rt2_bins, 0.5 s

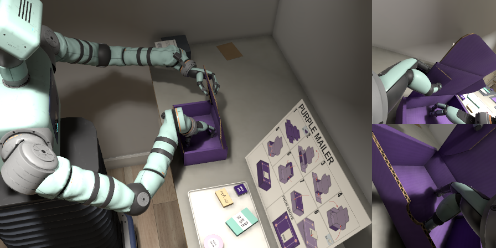R 526 34 863, 3 1 -100, 94 33 3, 81, tips 13 -8 102, 18 88 105, 4 90 105. L 579 116 1010, -1 -96 -26, -100 1 0, 5, tips 12 -30 103, 17 -46 104, 4 -49 104. Base. Camera 305 -824 1956, 13 65 -75, 98 -20 0

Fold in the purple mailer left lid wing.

0 128 128 128 128 128 128 0 127 128 129 128 128 128 128 128 128 128 132 128 128 128 128 234 126 138 131 129 120 131 127 121 131 128 128 128
